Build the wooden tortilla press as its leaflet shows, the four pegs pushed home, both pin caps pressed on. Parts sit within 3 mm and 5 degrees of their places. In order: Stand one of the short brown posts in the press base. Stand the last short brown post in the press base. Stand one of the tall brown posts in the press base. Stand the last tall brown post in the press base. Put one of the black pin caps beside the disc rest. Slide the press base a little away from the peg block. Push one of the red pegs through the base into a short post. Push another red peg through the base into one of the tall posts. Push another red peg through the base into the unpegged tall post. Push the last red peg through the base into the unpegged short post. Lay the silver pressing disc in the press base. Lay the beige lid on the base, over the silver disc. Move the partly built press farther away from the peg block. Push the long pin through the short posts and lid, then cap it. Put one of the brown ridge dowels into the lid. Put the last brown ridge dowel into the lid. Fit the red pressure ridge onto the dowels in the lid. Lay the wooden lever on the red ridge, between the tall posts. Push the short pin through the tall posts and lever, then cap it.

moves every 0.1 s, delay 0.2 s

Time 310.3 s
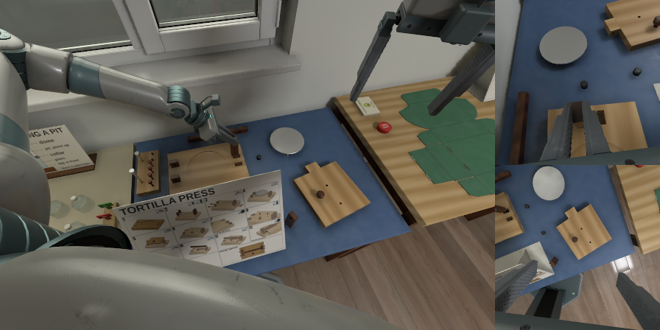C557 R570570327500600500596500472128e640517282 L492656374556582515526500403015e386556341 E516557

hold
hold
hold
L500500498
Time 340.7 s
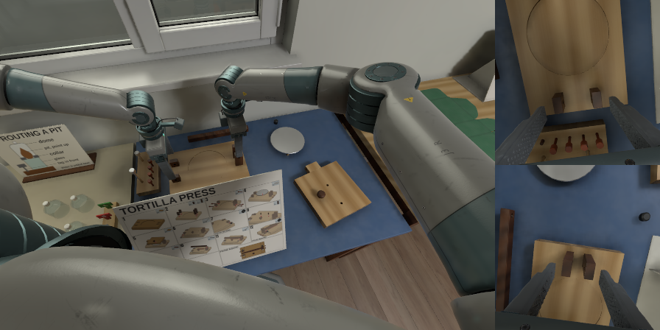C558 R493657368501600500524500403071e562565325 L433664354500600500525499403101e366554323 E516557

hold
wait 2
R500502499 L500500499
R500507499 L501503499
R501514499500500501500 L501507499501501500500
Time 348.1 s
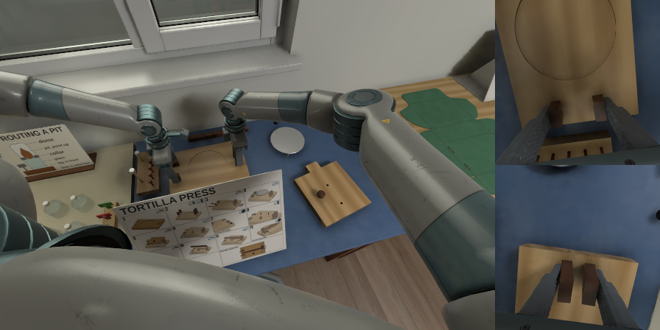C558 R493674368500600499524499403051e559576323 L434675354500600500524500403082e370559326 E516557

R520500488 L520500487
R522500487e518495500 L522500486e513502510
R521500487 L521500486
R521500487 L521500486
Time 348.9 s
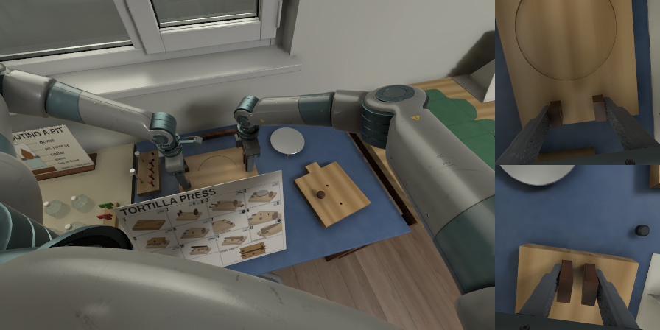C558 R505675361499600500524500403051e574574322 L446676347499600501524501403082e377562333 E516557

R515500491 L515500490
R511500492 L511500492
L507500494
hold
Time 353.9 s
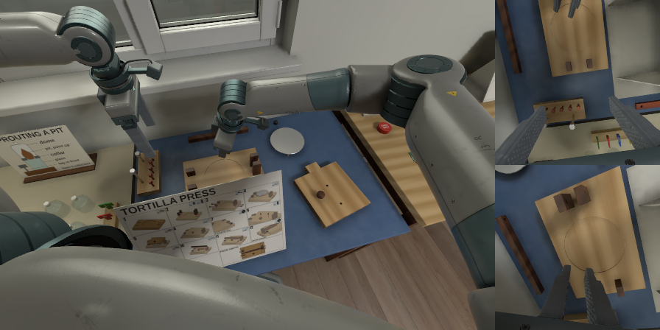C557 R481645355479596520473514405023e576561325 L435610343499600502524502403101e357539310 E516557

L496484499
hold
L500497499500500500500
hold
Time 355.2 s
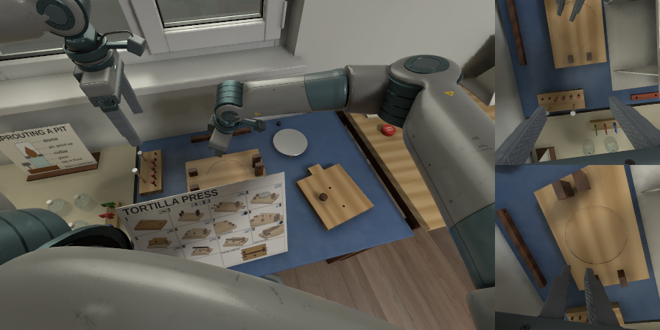C558 R479645355479595521471515405023e576561324 L432603343499600501524501403101e356538307 E516557

hold
hold
hold
hold
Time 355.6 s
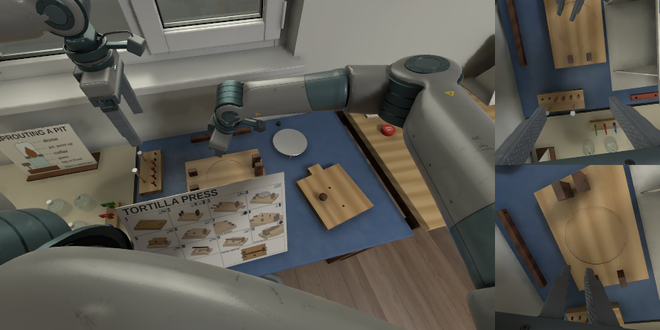C557 R479644355479595522471515405023e575561325 L432602343499600501524501403101e355538308 E516557

hold
hold
hold
hold
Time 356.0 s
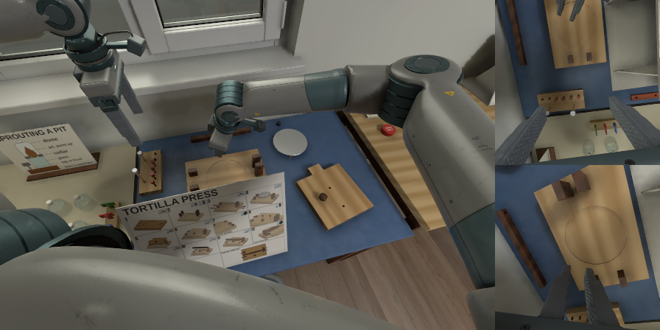C557 R479644355479595522471515405023e575561325 L432602343499600501524501403101e355538308 E516557

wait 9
R508497496 L502501500502498500500
R517494492499500500500 L503505503503495500487
R532489487497499500500 L505510507506490499500
R543485483496498499500 L507514510508486499479
R553482479495498499500 L508518513510483499500
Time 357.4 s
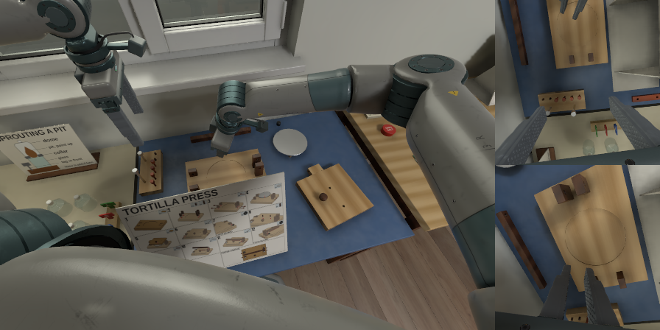C557 R483643354479595521471514405023e581560324 L433604344499600503528503404088e356538308 E516557

R557480476495498499500 L507519515510481499488
R560480475495498499500e555482482 L505520517511480498500
R560479475495498499500 L504520517511480498489
R560480474495498499500 L502520517511480498500
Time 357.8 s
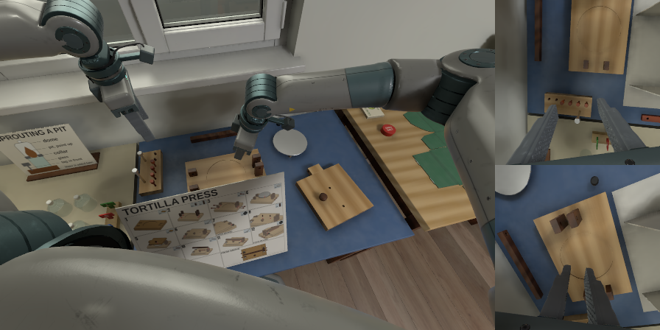C557 R501637347479597516474510404023e599555319 L435610349499599514547513413063e357540310 E516557

R559481473496498498500 L501520517511480498489
R560482472496498498500 L500520517511480498500
R560483472496499497500e548484468 L499520516511480497490
R561483472496499497500e548483464 L497520515510480497500
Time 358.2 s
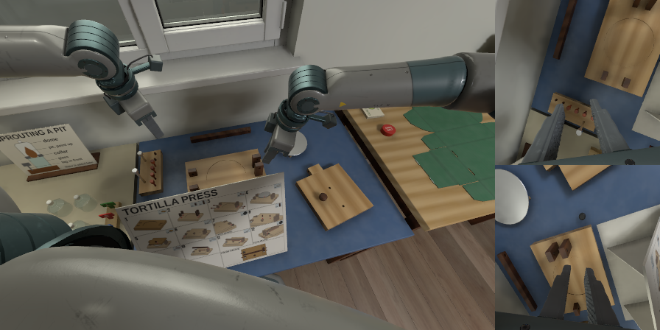C557 R522631338480597511476506403023e619549309 L435618356496596527568522430041e358543313 E516557

R560484471496499497500e547484461 L496520513510480497492
R560485471496499497500e545486458 L494519512511480498500
R560486470496499497500 L494519511511480498500e508509512
R561485470497499496500 L492520509511480497500e509509511
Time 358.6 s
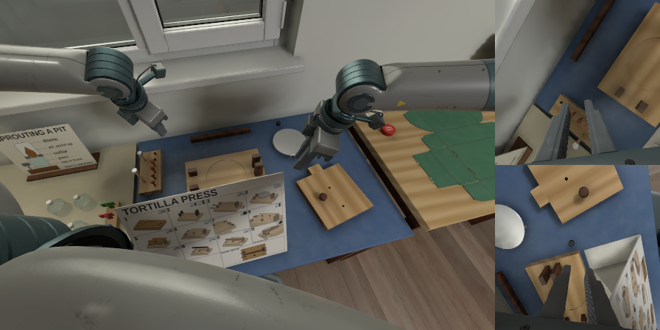C557 R543625328483598507477503403023e636544295 L434626362491593537584527452023e360546316 E516557

R560484470497499496500 L491519507511481497500
R560484469497500496500 L490519505511481497500
R559485469497500496500 L489519503511481497500
R559484469497501496500 L488520501511480497500
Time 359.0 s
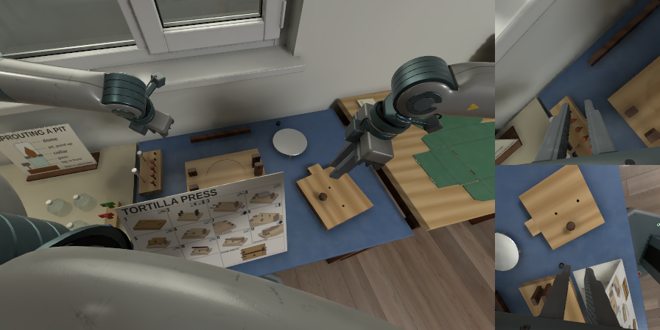C557 R564619318486599503478500402023e650540277 L431633365484588546593529478023e362549320 E516557

R559483469498501495500e527493442 L487520499511480496500
R559481469498501495500e524493440 L486519498511481496500
R558481468498501495500e520495440 L485519496512481497500
R558480468498502495500 L484519494512481497500
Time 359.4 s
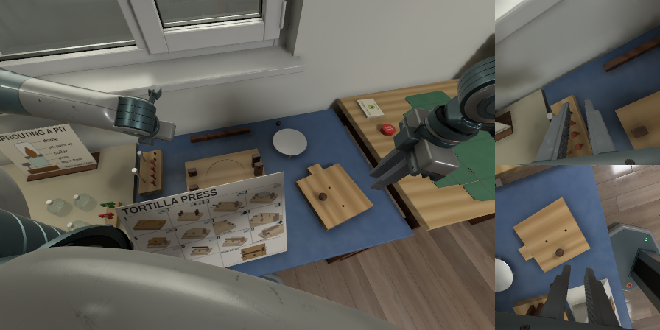C557 R584614308491600501477499403023e661538255 L426640366475582552597526505023e364555322 E516557

R557480469499502495500 L484519493512481497500
R555481470500502495500 L483518491512481496500
R551482472500502496500 L483519490512481496500
R541486477499502496500 L483519488512481496500
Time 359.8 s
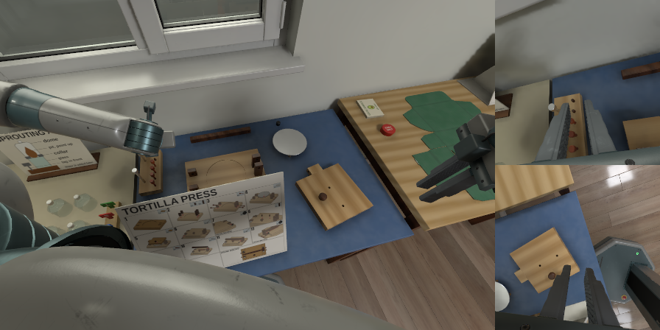C557 R605607297496600500475499403023e666539232 L421648365466575556593519531023e367563324 E516557

R529490483499502497500 L483518488511481497500e510519507
R516494491 L483517488511482497500
L485516489510483497500
L487513490508486498500
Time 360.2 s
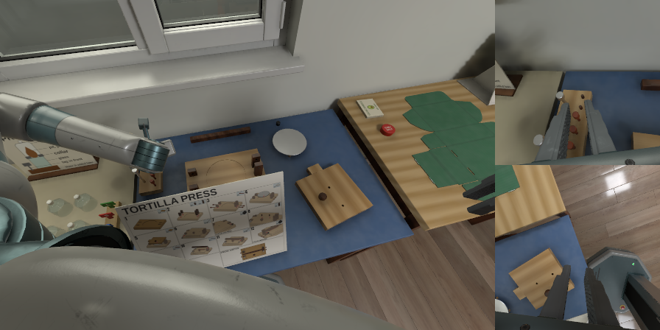C557 R618603290499600500473500404023e667541220 L414654361456569557584509554023e369570326 E516557

L491509492506490499500
L495504495
L498501497
hold
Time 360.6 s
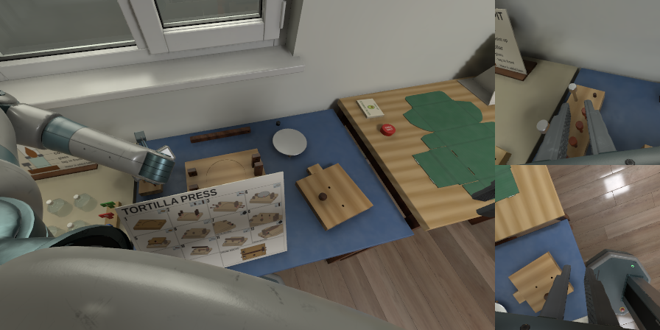C557 R619602289500600500473500404023e668541220 L411659358448565556574501567023e371575326 E516557

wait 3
R499500499 L499500500
hold
hold
R499499499
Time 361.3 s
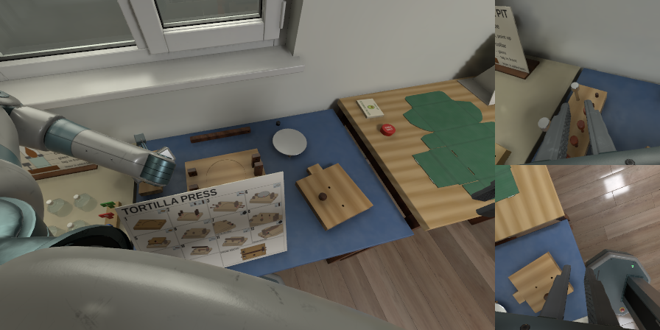C557 R619602289500600500473500404023e667541220 L410659358448564556574501568023e371575326 E516557

L499499499
hold
L499500499
L500503499
L499506499501500499500
L499511499
L499516499
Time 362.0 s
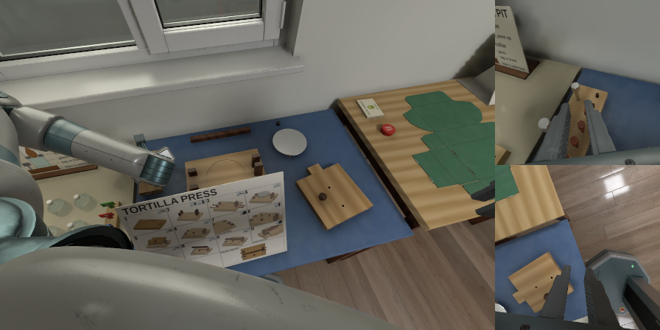C557 R619602289500600500473500404023e667541220 L410660358448564556574501568023e371575326 E516557

L500520499
L500521500e509510505
L500518500
L500513499
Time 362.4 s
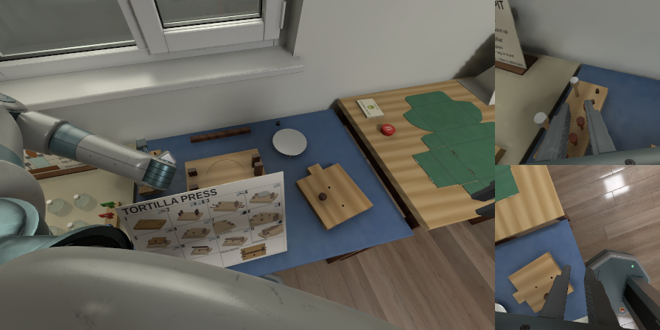C557 R619602289500600500473500404023e668541220 L410666358448564557573499568023e373579326 E516557

hold
L499502499
hold
hold
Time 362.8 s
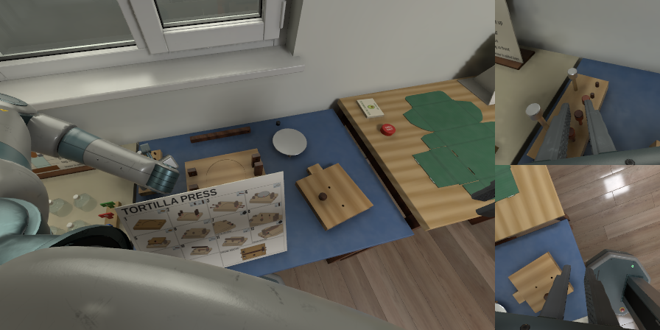C557 R619602289500600500473500404023e667541220 L410670358448564557574500568023e374580327 E516557

hold
L500499499500500500476
hold
hold
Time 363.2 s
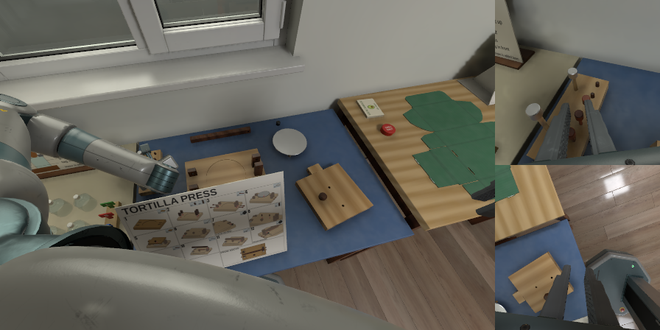C557 R619602289500600500473500404023e667541220 L410670358448564557574500568013e374580327 E516557

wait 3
L500496500
L500490500
L500481500
L501474499500499499500
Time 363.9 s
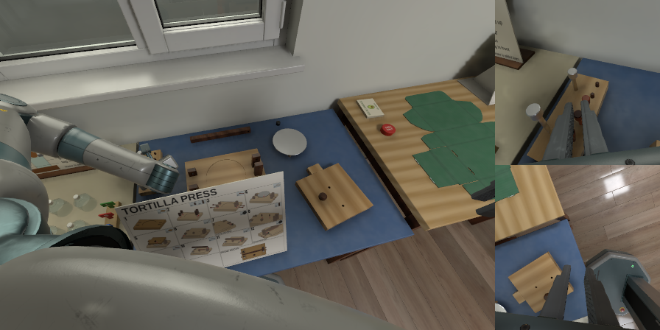C557 R619602289500600500473500404023e667541220 L410669358448564556574500568012e374580327 E516557

L507468501498499496500e493480499
L515464502496499493500e492475500
L526461503493499489500e492472501
L535459502490498486500e495472503
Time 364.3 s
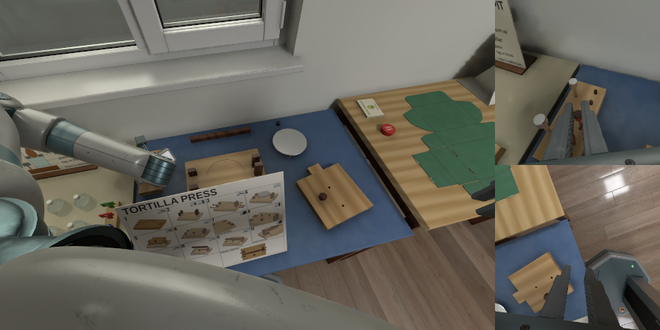C557 R619602289500600500473500404023e668541220 L412659358451568555573498568012e371574326 E516557

L543457500488498483500e498470505
L547456498487498482500
L549455497487498481500
L550455496487498482500
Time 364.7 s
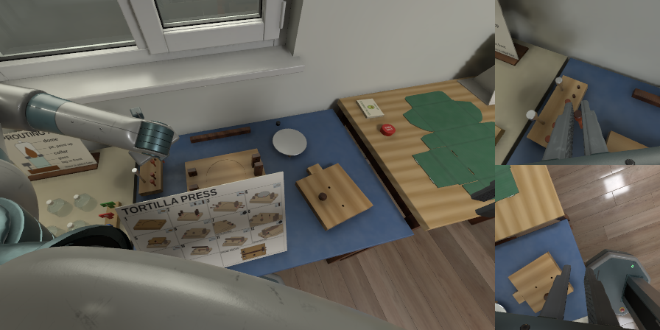C557 R619602289500600500473500404023e667541220 L426644359464582544571494570012e369563327 E516557

L550455497487498482500
L550455498487497482500
L548456499487497482500e510476511
L544459499487498484500
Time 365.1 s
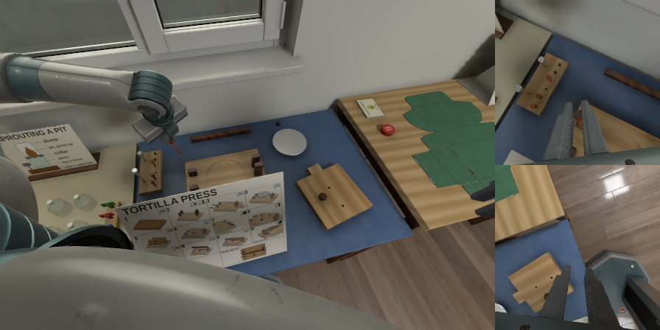C557 R619603289500600500473500404023e667541220 L444629358482594529567490574012e372555330 E516557

L535467499490498487500
L525476499492499490500
L513487499
hold
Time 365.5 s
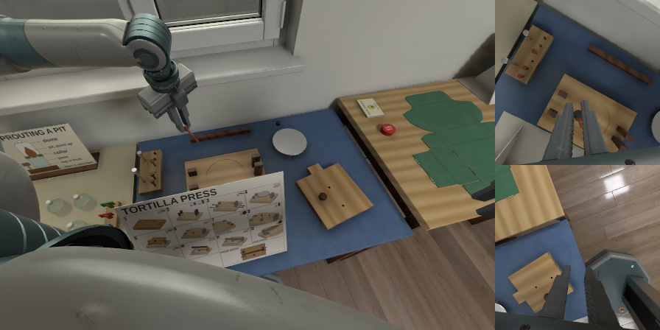C557 R619602289500600500473500404023e667541220 L457616358498599516563489577012e375548333 E516557

hold
hold
hold
B500499506
B500497516
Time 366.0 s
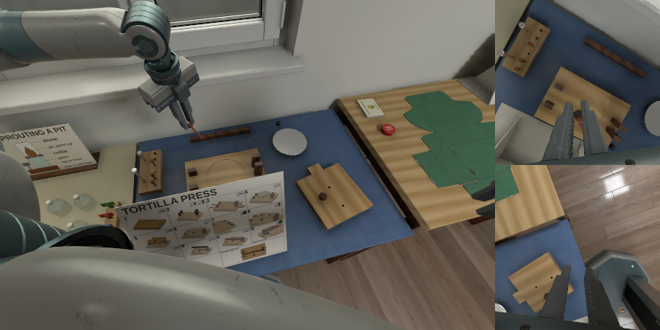C557 R619602289500600500473500404023e667541220 L459614358500599514563489577012e375548333 E516557

B501494528
B501492539
B501490549
L500499499 B501489558
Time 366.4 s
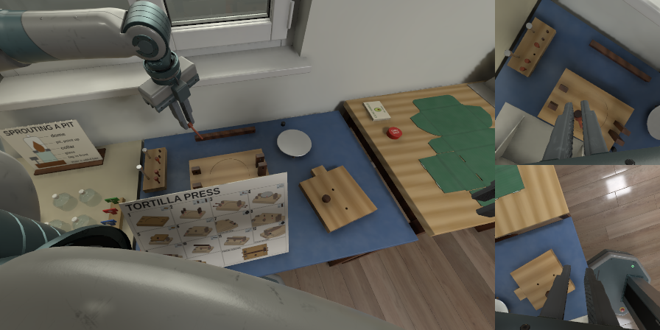C557 R619602289500600500473500404023e668541223 L459614358500599514563489577012e374548331 E516557

R499499499 B502487566
B502486572
B502485576
B502485578
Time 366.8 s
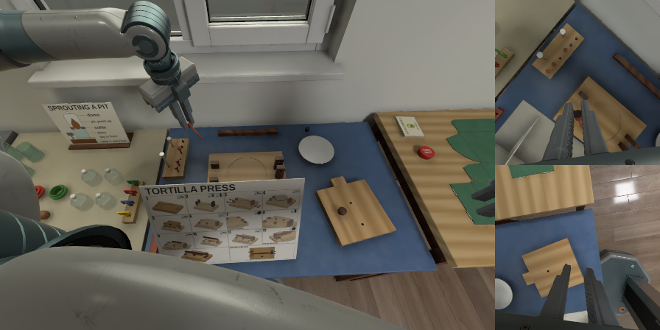C557 R619602289500600500473500404023e668541225 L459614358500599514563489577012e373548330 E516557

B502484578
B502485577
B502486574
B502487569
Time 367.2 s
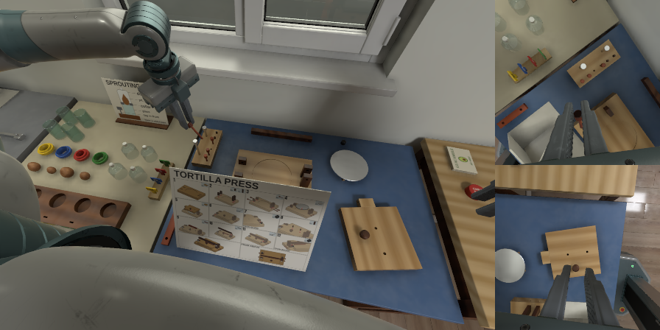C557 R619602289500600500473500404023e668541225 L459614358500599514563489577012e373548329 E516557

B502487563
B501489555
B501491545
B501493534
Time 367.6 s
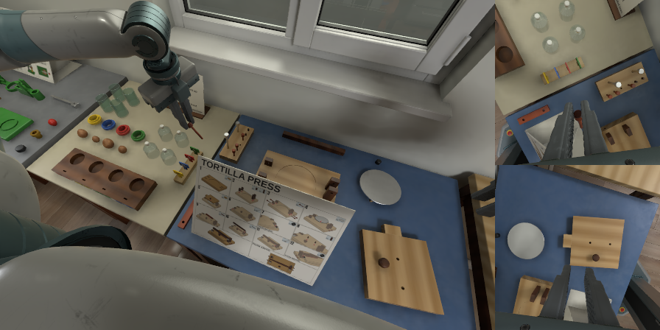C557 R619602289500600500473500404023e668541223 L459614358500599514563489577012e373548331 E516557

B501495523
B500498512
hold
hold
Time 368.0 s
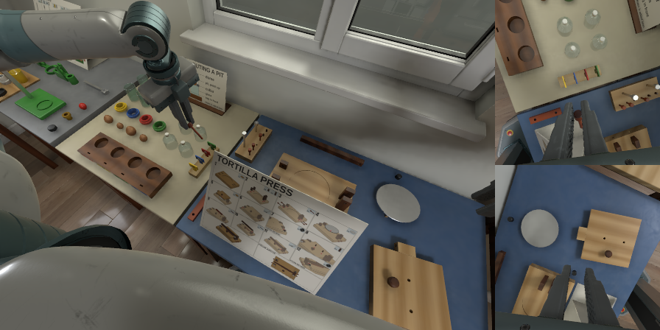C557 R619602289500600500473500404023e667541220 L459614358500599514563489577012e375548333 E516557

hold
hold
hold
E488500
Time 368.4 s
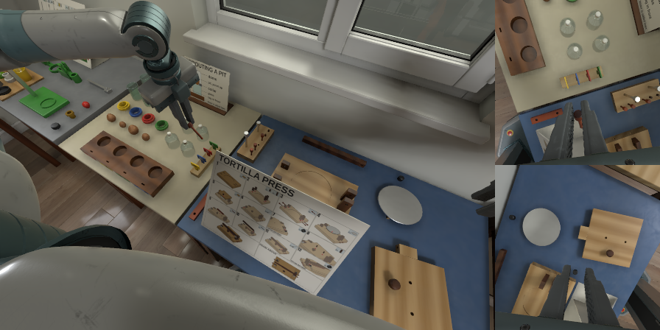C557 R619602289500600500473500404023e667541220 L459614358500599514563489577012e375548333 E516557

E461500
E429500
E406500
E401500
E419500
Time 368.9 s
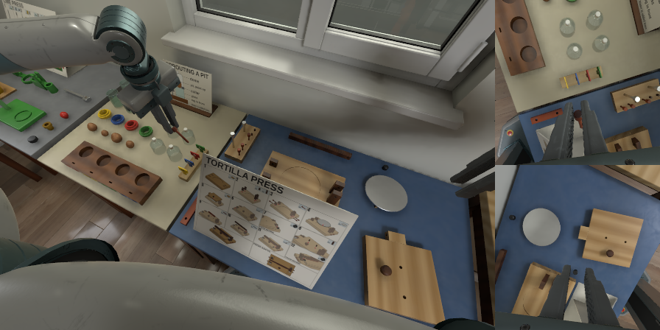C557 R607602310500600500491500400023e667541250 L437614348498599514548489587012e359548309 E505557

E450500
hold
hold
hold
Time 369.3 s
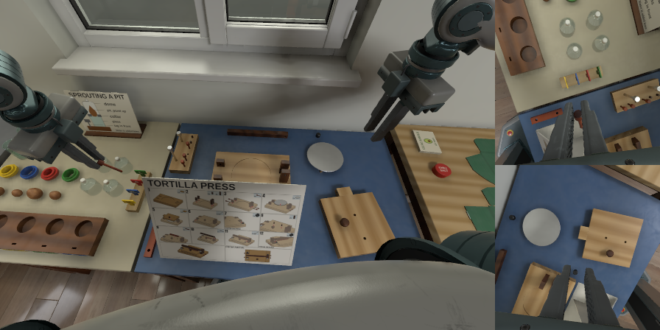C557 R576602339500600500523500403023e652541302 L403614321493599512518489598012e342548259 E487557

hold
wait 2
L504506501499500498500
L509514505499500496500
L516527510497500492500
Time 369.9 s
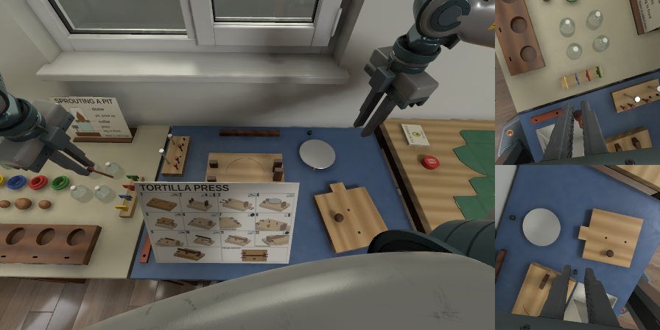C557 R574602340500600500525500403023e651541304 L402614319493599512516489598012e341548256 E486557

L522537515496500488500
L527546518495500485500
L530550519496500483500
L532552520496499482500e510531517
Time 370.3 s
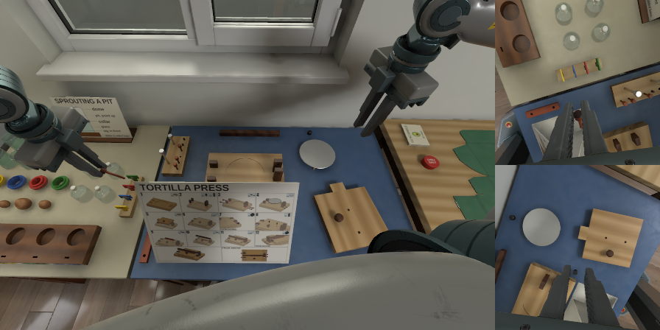C557 R574602340500600500525500403023e651541304 L408625324504600507515492599012e343555262 E486557

L532552520496499482500
L532552520496498482500
L533552519496498482500
L534552518497498482500
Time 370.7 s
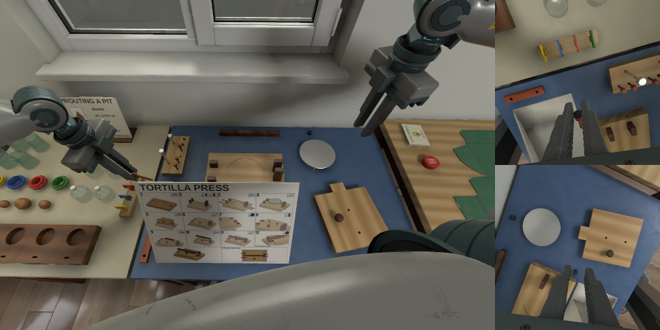C557 R574602340500600500525500403023e651541304 L419643331525597501513496599012e347566268 E486557

L534551518498497483500
L535551517498496483500
L535550516498496484500e524543513
L534548514499496485500e525541511
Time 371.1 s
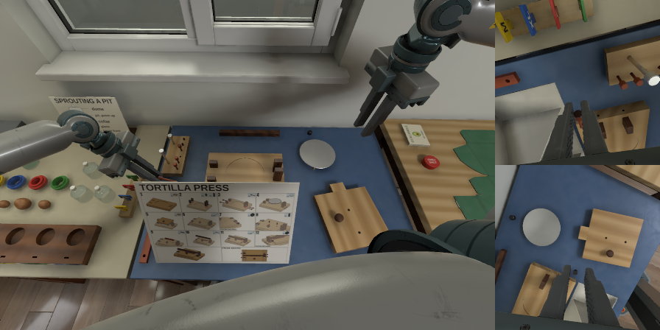C557 R574602340500600500525500403023e651541304 L431662338545589497510499600012e354581273 E486557

L530542513499495487500
L524532509500496490500
L516521506500497493500
L509511503
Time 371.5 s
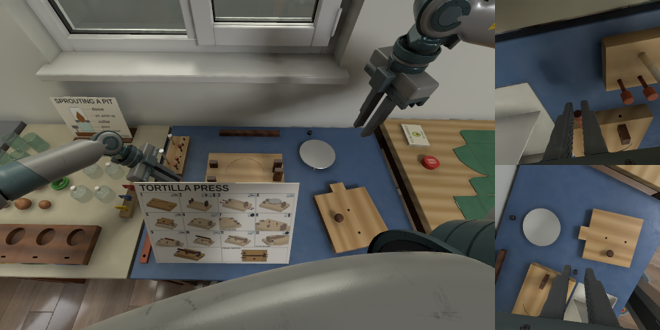C557 R574602340500600500525500403023e651541304 L443679343560580497505500600012e362595276 E486557

hold
L501500500500499499500
hold
hold
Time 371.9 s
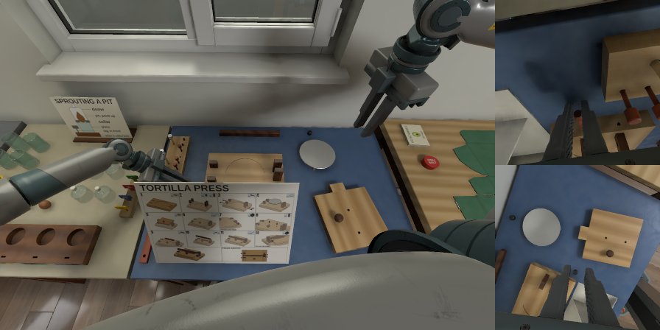C557 R574602340500600500525500403023e651541304 L446683344564577498503500600012e364599276 E486557

hold
L500499499
L501499499
L503499499
L505499499
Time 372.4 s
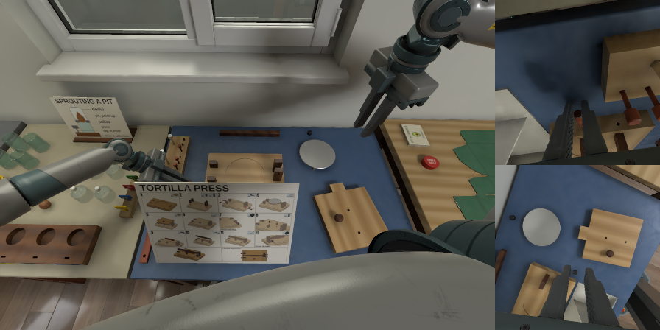C557 R574602340500600500525500403023e651541304 L446683344564577498502500600012e364599276 E486557

L506499499
L506499499
L506499499
L506499499
